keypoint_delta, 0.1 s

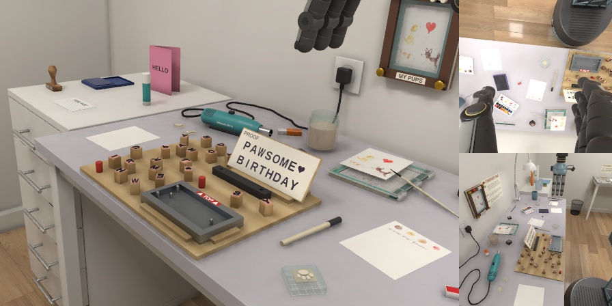R 176 69 494, 0 100 0, -70 0 72, 152, tips 0 -92 176, 30 90 178, 0 90 178, -30 90 178. Base. Camera 399, 2 38 92, 100 -5 0

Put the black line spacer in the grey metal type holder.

hold
